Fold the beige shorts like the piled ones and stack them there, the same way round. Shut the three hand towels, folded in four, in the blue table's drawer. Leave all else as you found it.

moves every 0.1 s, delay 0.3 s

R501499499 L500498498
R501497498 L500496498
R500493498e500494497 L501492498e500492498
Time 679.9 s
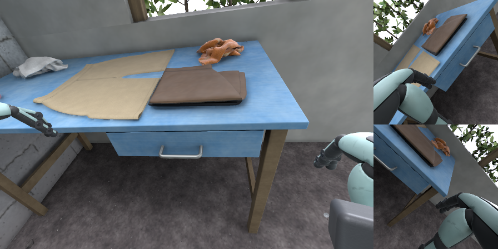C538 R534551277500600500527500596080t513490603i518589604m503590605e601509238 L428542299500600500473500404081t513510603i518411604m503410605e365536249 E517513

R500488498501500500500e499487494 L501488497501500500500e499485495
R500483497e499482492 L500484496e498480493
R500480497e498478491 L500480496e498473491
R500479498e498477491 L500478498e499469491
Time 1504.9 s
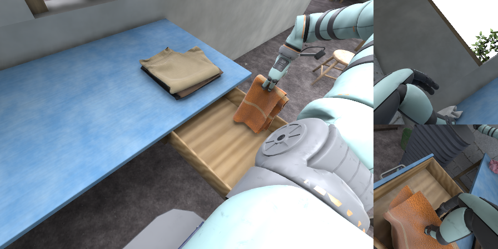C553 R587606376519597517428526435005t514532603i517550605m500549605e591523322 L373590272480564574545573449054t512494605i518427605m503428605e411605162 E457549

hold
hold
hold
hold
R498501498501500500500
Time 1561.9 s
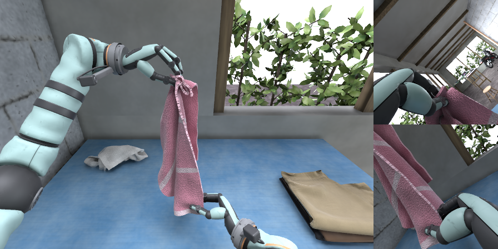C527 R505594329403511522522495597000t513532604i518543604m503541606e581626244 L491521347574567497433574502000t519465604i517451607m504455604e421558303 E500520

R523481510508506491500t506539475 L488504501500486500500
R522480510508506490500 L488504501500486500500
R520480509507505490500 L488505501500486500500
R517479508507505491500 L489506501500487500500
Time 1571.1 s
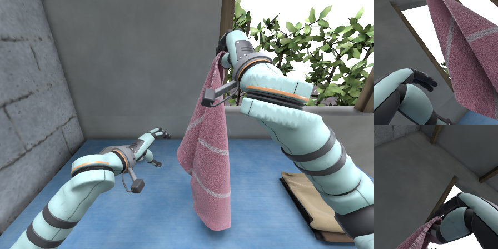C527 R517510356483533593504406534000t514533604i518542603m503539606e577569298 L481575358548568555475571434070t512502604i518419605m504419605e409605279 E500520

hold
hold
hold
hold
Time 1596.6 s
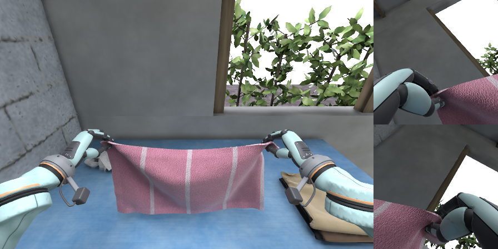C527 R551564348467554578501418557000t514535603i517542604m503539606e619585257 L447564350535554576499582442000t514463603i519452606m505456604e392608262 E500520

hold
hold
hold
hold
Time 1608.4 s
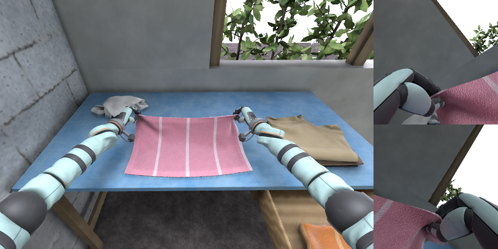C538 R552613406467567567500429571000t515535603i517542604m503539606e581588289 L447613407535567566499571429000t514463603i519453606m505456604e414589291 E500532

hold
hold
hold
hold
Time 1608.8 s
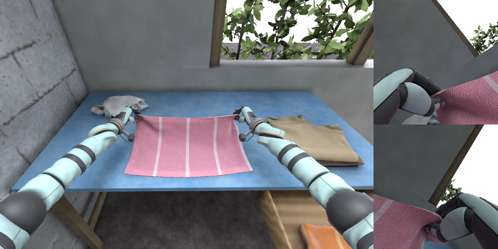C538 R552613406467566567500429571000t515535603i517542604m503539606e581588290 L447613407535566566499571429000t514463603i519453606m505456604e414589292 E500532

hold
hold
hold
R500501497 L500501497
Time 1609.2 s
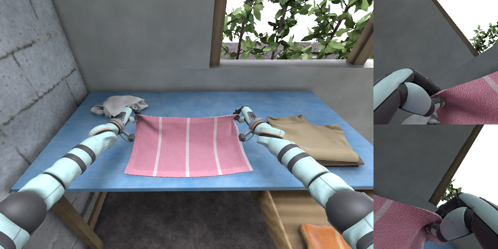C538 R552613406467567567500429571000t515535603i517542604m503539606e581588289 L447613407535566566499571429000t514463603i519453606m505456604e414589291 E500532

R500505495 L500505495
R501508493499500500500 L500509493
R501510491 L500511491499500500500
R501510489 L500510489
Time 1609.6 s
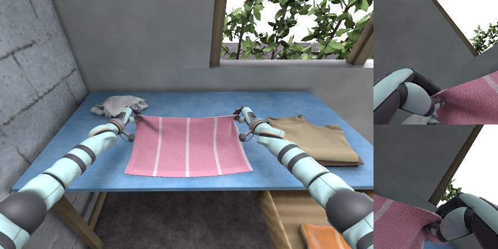C538 R552614406467567567500429571000t515535603i517542604m503539606e581589289 L447613407535566566499571429000t514463603i519453606m505456604e414589291 E500532

R501508489499500500500 L500508489499500500500
R500505489 L500505488
R500502488 L501503487
R500500486499500501500 L501501487499500500500
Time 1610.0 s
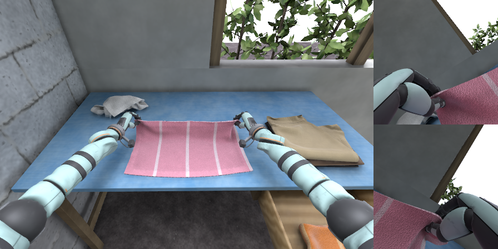C538 R552619402467567566500430572000t515535603i517542604m503539606e583593285 L447619403535567565499570428000t514463603i519453606m505456604e413594288 E500532

R500499486 L501499486
R500499485499500500500 L500499484
R500500484 L500499484499500500500
R500499483499500500500 L500499484
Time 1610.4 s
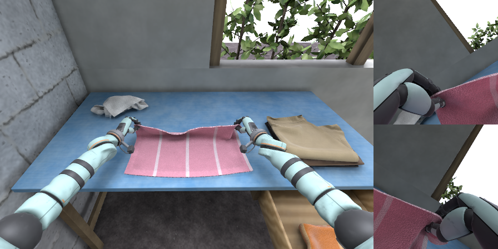C538 R552621397466568565501431573000t515535603i517542604m503539606e587596281 L447621398535568564499569427000t514463603i519453606m505456604e410599283 E500532

R500499484 L500499483499500499500
R500500484499500500500 L500499484
R500499484 L500500484
R500500484 L501500484
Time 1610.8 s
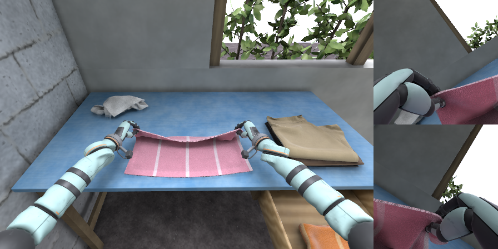C538 R552621390467569564501432573000t515535603i518542604m503539606e592599275 L447621392535569563499568427000t514463603i519453606m505456604e407604276 E500532

R500501485 L501501485499500500500
R500501485 L500501485
R500501485 L500501485
R500502486 L500502486
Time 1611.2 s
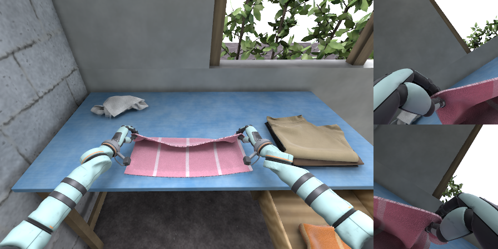C538 R552622384467570564501433574000t515535603i518542604m503539606e595601270 L447622385535569563499567426000t514463603i519453606m505456604e406608270 E500532

R500503486 L500503486
R500503485 L500503485
R500503486 L501503486
R500502489 L500502489
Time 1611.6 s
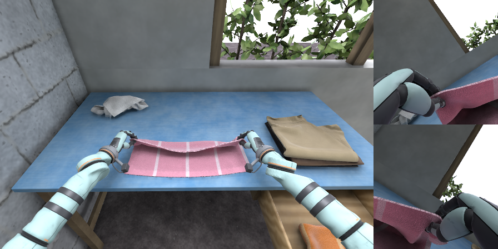C538 R552623378467570564501433574000t515535603i518542604m503539606e597604265 L446623379535570562499567426000t514463603i519453606m505456604e405611265 E500532

R500500493 L500501493
R500499496 L500500496
R500499498499500500500
hold
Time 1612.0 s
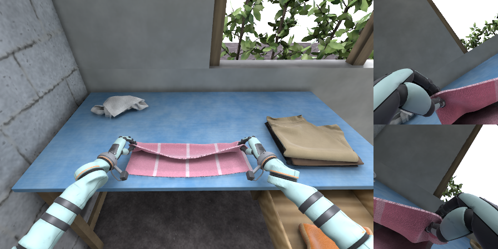C538 R552625373467570564501433574000t515535603i518542604m503539606e598607261 L446625374535570562499567426000t514463603i519453606m505456604e405614261 E500532

hold
hold
hold
R500498500 L499498500
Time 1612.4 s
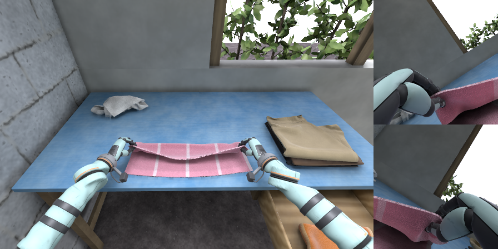C538 R552625372467570563501433575000t515535603i518542604m503539606e598606261 L446625373535570562499567426000t514463603i519453606m505456604e405614260 E500532

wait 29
Lm500512493
hold
hold
R500499498 L500499497
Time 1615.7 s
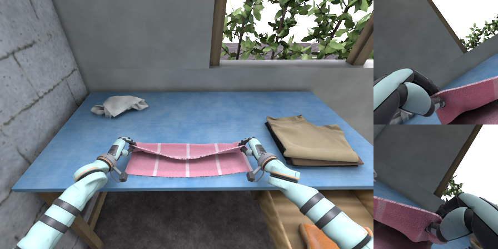C538 R552625372467570563501433575000t515535603i518542604m503539606e598606261 L446625374535570562499567426000t514463603i519453606m504456604e404614260 E500532

R500500496501500500500 L500500495501500500500t506464475i497530483
R500501493 L500501492
R501502491501500500500 L499502490501500500500
R502503490501500500500 L499503489i497530482
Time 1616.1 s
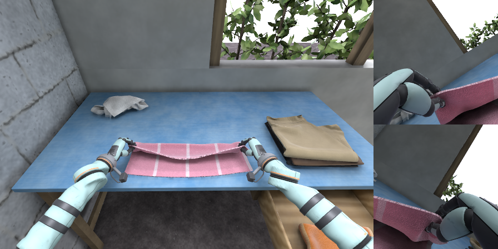C538 R552625372467570563501433574000t515535603i518542604m503539606e598606261 L446626373535570562499567426000t513463603i518452606m502457604e404614260 E500532

R502503490501500500500 L499504489501500500500
R501504491501500500500 L500503490502500500500
R500504491 L500504490
R500504491501500500500 L500504490501500500500
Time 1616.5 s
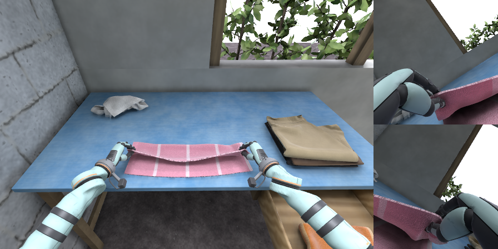C538 R553627368467569564501432573000t515535603i518542604m503539606e598609256 L446628369535569564499568427000t513463603i518453606m502457604e405616255 E500532

R501504492 L500504489
R501505492502500500500 L500505489501500500500
R500505492 L500505490502500500500
R500505492502500500500 L500505491502500500500
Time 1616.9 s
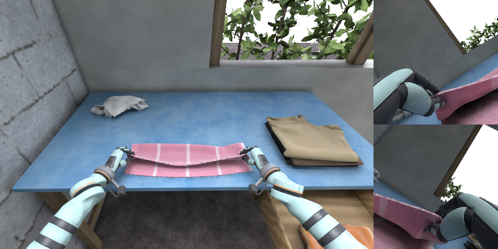C538 R553630364467568565501431572000t515535603i518542604m503539606e597612252 L446630364535568565500569428000t513463603i518453606m502457604e405618250 E500532

R500505492502500500500 L500506491502500500500
R500506492502500500500 L500506490502500500500
R500506493502500500500 L500506491502500500500
R499505494502500500500 L500504493502500500500
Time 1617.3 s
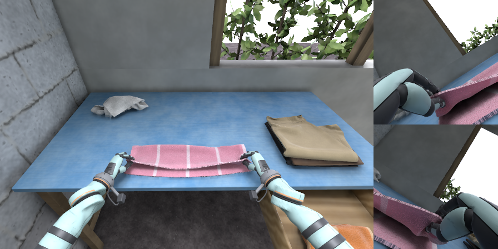C538 R553633361467566567501429570000t515535603i518542604m503539606e594615248 L446633361535566567500571430000t513463603i518453606m502457604e406620246 E500532

R500502496 L500502495
L500501497
hold
R500499499
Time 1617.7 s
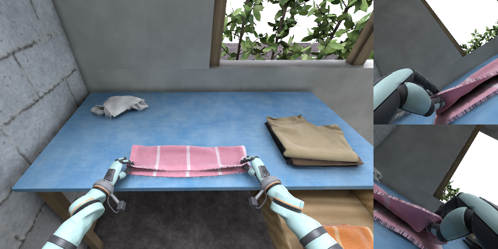C538 R553635359466564569501427568000t515535603i518542604m503539606e591618244 L446635358535564568500573432000t513463603i518453606m502457604e408622243 E500532

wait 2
R500498498 L500499497
R500499496 L500499496
R500499496 L500498496
R500499497 L500498496
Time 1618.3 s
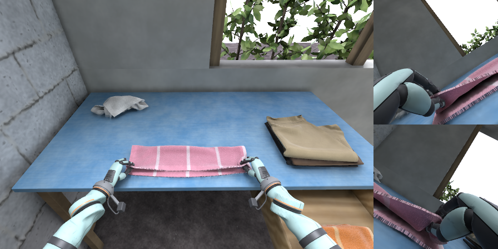C538 R553635359467564569501427568000t515535603i518542604m503539606e591618244 L446636358535564568500573432000t513463603i518453606m502457604e408622242 E500532

R500499498 L500499497
hold
hold
hold
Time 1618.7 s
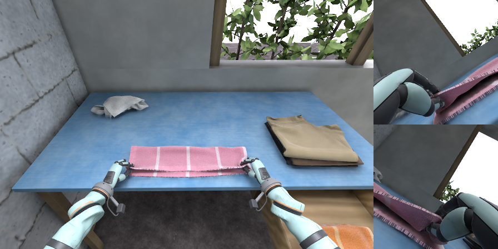C538 R553636358467564569501427568000t515535603i518542604m503539606e591618243 L446636356535564568500573432000t513463603i518453606m502457604e408622241 E500532

R500496501 L500496501
R500494503t503530482i498481489m501489492 L500494503t504471483i497525487m502508496
R500494504t500510495i500496497m500502497 L500494504t501491495i499509495m502499499
R500493504t498500500i500502500m500506499 L500493505t499503501i499502499m501497501
R500493504t498491501i500510501m500512499 L500493504t499511501i499494499m501490501
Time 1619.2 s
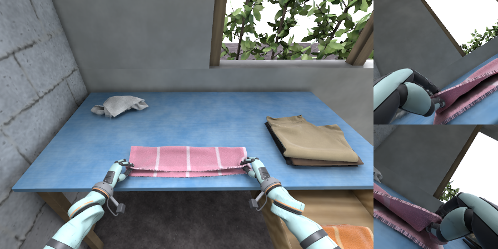C538 R553635359467564569500427568000t515535603i518542604m503539606e592618244 L446635357535564568500573432000t513463603i518453606m502457604e407622242 E500532

R500493504t497494502i499505501m500507500 L499494503t499508501i499499499m501495501
R500493503t498489501i499509500m500511500 L499493504501500500500t499513501i499493499m501490501
R500493503t499496500i500503500m500504500 L500493504t500504500i500498500m501498500
R500494503t500493500i500507500m500507501 L500494502t500507500i500493500m500494500
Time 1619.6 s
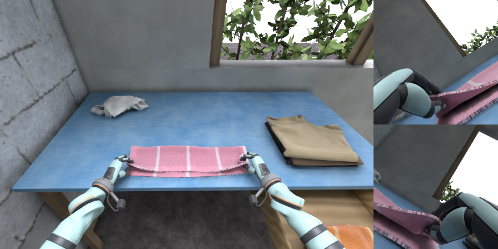C538 R553633361467564569501427568007t513530604i518550605m503549605e593617246 L446633359535564568500573432008t513471604i518450605m503450605e407621244 E500532

R500496502t500490500i500510500m500509501 L500496501t500509500i500490501m500491500
Rt500485500i500515500m500514500 L500497500t500514500i500485500m500485500
Rt500484500i500516500m500516500 Lt500516500i500484500m500484500
hold
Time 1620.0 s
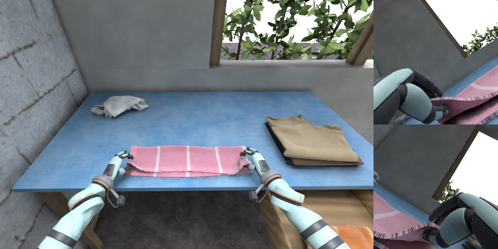C538 R553631363467564569501427568023t512522605i518557605m503557605e593616248 L446631361535564569499573432023t512479604i518443605m504443605e407620246 E500532

hold
hold
hold
hold
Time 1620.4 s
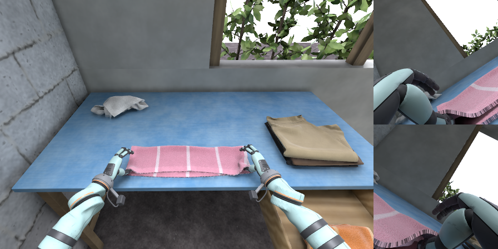C538 R553631363467564569501427568053t512507605i518573605m503573605e593616248 L446631361535564569499573432053t512493604i518428605m504428605e407620246 E500532

R502498498 L499498498
R504498496 L497498496
R507498494 L495498494
R509498493 L495498492
R509498492 L495498491
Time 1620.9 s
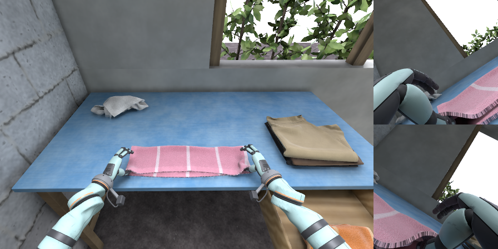C538 R554631362467564569501427568054t512506605i518573605m503573605e594615247 L445631360535564569499573432054t512495604i518428605m504427605e406620245 E500532

R509498492 L494498491
R509497492 L494498491
R509497492 L494498491
R508497491 L494497491
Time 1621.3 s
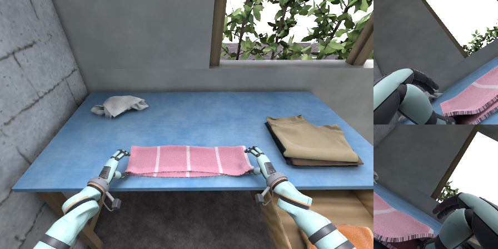C538 R558631359467564569501427568054t512506605i518573605m503573605e597615244 L442631357535564569499573432054t512495604i518427605m504427605e404620242 E500532

R508497491 L494496491
R508496491 L494496490
R507495491 L494496490
R506496493 L495496493
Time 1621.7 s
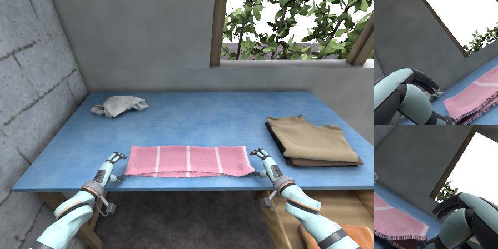C538 R561630355467564569501427569054t512506605i518573605m503573605e600613241 L440630353535564569500573432054t512495604i518427605m504427605e401619238 E500532

R504497496 L496498495
hold
L500498499
hold
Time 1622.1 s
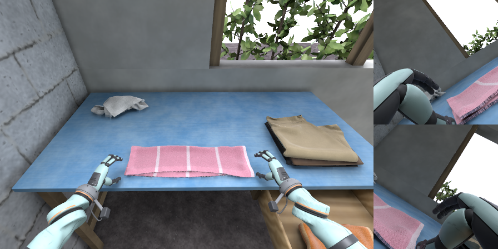C538 R564629353467564569501427568054t512506605i518573605m503573605e602612238 L438629350535564569499573432054t512495604i518427605m504427605e399619235 E500532

hold
R499492497498499499500t500499500 L498493497
R498484496494497497500t500498500i500502500m500502500e528472512 L495487494
R496476496490496495500e540452522 L493481492
R495472495488495494500t500497500i500502500m500502500e541438528 L493477491
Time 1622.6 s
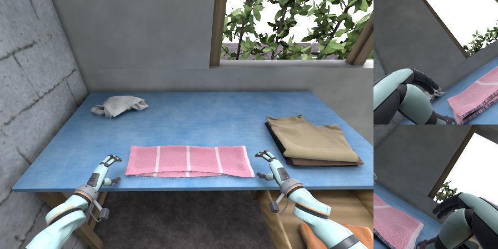C538 R564628352467565568500428569054t512506605i518573605m503573605e604611238 L437628350535564569499573432054t512495604i518427605m504427605e398618235 E500532

R494474494486494493500e534434530 L492476491
R494480493486493493500i500502500m500502500e523437529 L493478492
R493487493489490492500i500501500e514446523 L495481495499500501500
R492491493493487492500t500499500i500501500e507455519 L497482496498499502500
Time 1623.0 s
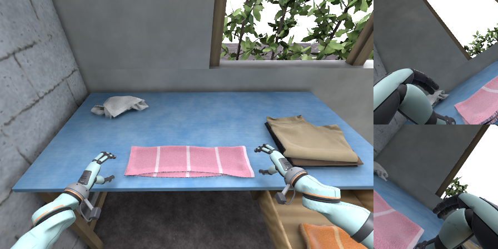C538 R561618350468579553489441580059t512503605i518575605m503575605e620587249 L434619346535564569499573432054t512495604i518427605m504427605e393615232 E500532

R490494493495486493500e502461519 L498482496497498502500
R489495494496485493500i500501500m500501500 L498482497497498502500
R487495494496485493500 L498483498497498502500
R485495494497485493500t500499500i500501500 L499484498497499501500
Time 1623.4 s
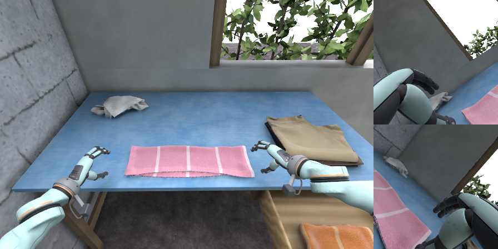C538 R558615347471588538469454583061t512502605i518576605m503577605e624568257 L432612345532567567499571430055t512495604i518427605m504427605e390613232 E500532

R483496493497485493500i500501500 L498484498497499502500
R482496493496485493500t500498500i500501500m500501500 L498484497497498502500
R481496493496485493500 L499485497497498502500
R480497493496485493500i500501500m500501500 L499486498497498502500
